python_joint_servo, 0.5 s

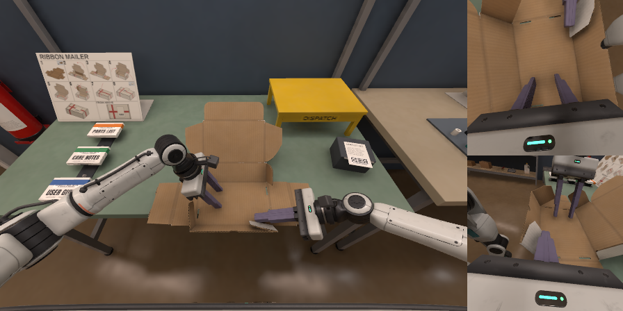R joints 32 59 -74 104 130 -31 87, 356 -79 33, 9 88 -47, 100 -10 0, 0. L joints 41 29 -57 97 62 -80 141, 434 53 18, 0 -37 -93, -100 1 0, 50. Torso joints 393. Base. Head 0 50. Camera 146 0 578, 65 0 -76, 0 -100 0
right.servo_j([0.563, 1.034, -1.285, 1.818, 2.262, -0.547, 1.512])
right.gripper.move(0.000)
left.servo_j([0.708, 0.507, -0.990, 1.693, 1.088, -1.397, 2.465])
left.gripper.move(0.050)
torso.move(0.393)
base.move(0.000, 0.000, 0.000)
head.move(-0.001, 0.870)

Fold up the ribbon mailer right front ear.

right.servo_j([0.842, 1.189, -1.371, 1.905, 2.104, -0.686, 1.825])
right.gripper.move(0.040)
left.servo_j([0.698, 0.506, -0.996, 1.683, 1.084, -1.386, 2.455])
left.gripper.move(0.051)
head.move(-0.003, 0.869)
